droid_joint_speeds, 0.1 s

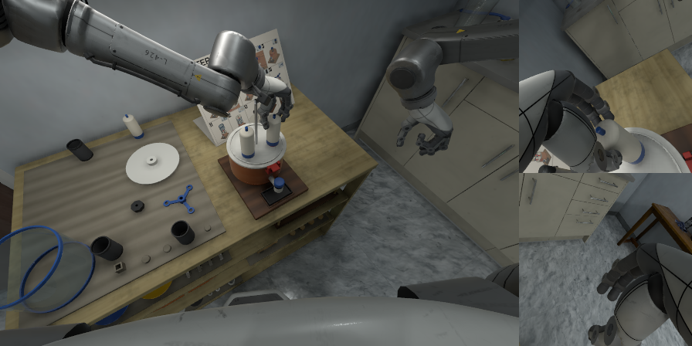R joints 90 79 -108 99 -94 96 -24, 490 -466 205, 0 0 -100, -51 -86 0, 42, tips 14 22 134, 26 79 135, 7 80 135, -11 44 71. L joints 102 36 -107 112 54 -32 67, 591 -96 236, -1 0 -100, -59 81 0, 37, tips 14 -24 134, 26 -77 135, 7 -76 135, -11 -44 66. Torso joints 779. Base. Head -6 55. Camera 127 -9 666, 56 -6 -83, -10 -100 0

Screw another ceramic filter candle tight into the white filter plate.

[0.00, 0.01, 0.00, 0.00, 0.00, 0.00, -0.01, 0.59, 0.000, 0.000, 0.000, 0.000, 0.000, 0.000, 0.000, 0.000, 0.000, 0.000, 0.000, 0.000, -0.06, -0.29, 0.24, 0.22, -0.32, -1.72, 2.06, 0.62, -0.002, 0.025, 0.002, 0.000, -0.014, 0.002, 0.000, -0.023, 0.000, 0.000, 0.000, 0.000, -0.002, 0.000, 0.000, 0.00, 0.00, 0.00]
